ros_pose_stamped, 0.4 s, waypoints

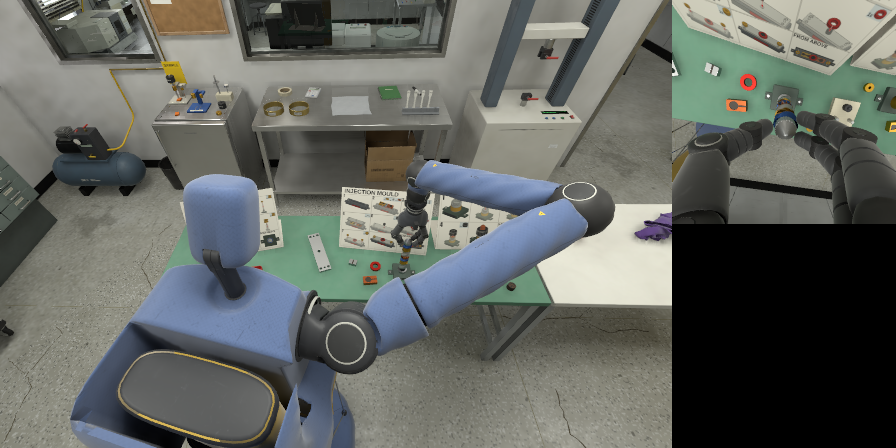R 633 -353 1018, 1 0 -100, 33 -94 1, 29, tips 0 -26 176, 15 26 178, -15 25 178. Base. Camera -201 -302 2012, 64 19 -74, 25 -97 -3
pose: {position: {x: 0.6332, y: -0.3534, z: 1.0176}, orientation: {x: 0.986, y: 0.169, z: 0.006, w: 0.002}}
gripper: {position: 0.0287}
thumb: {thumb_x: 0.0000, thumb_y: -0.0260, thumb_z: 0.1759}
index: {index_x: 0.0152, index_y: 0.0255, index_z: 0.1776}
middle: {middle_x: -0.0152, middle_y: 0.0249, middle_z: 0.1779}
base: {forward: 0.0000, left: 0.0000, turn_left: 0.000}

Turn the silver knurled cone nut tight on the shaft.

pose: {position: {x: 0.6322, y: -0.3547, z: 1.0181}, orientation: {x: 0.919, y: 0.394, z: 0.006, w: 0.005}}
gripper: {position: 0.0257}
thumb: {thumb_x: 0.0000, thumb_y: -0.0258, thumb_z: 0.1766}
index: {index_x: 0.0152, index_y: 0.0235, index_z: 0.1776}
middle: {middle_x: -0.0152, middle_y: 0.0237, middle_z: 0.1787}
